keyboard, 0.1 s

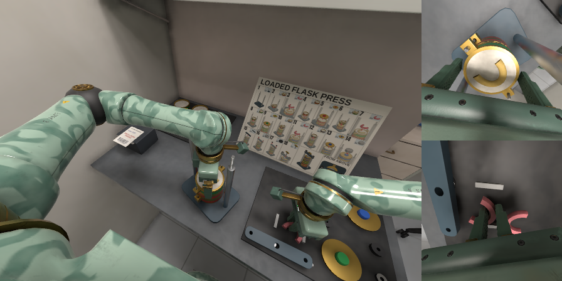R 244 506 148, 0 100 0, 16 0 99, 15. L -2 433 258, 0 100 2, -9 2 -100, 102. Base. Camera 537, 0 72 70, 100 0 0

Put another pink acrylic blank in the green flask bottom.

R> a2 r12 w3 e3 x5 L> r20
